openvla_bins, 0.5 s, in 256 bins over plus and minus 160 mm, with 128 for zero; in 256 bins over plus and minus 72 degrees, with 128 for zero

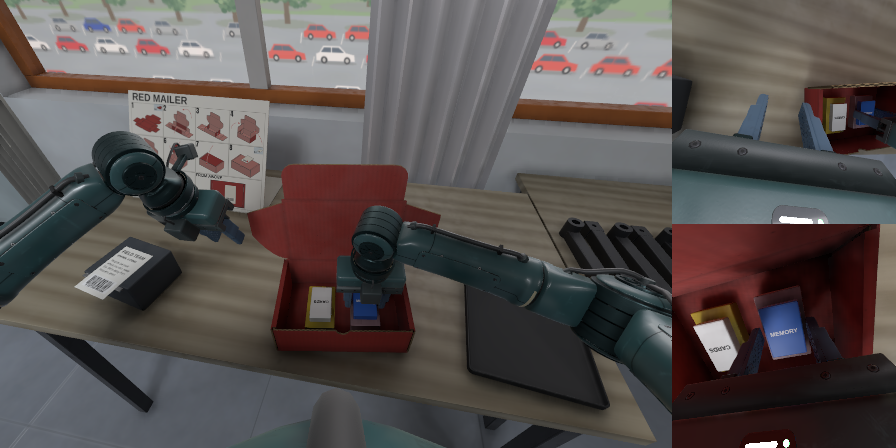R 56 148 576, -1 65 76, 100 3 -1, 54. L -198 21 537, 24 45 86, 95 6 -29, 40. Base. Head 0 41. Camera 534, 0 -75 -66

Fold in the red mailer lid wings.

145 69 72 110 130 167 102 137 104 123 145 192 173 92 128 128 128 128 128
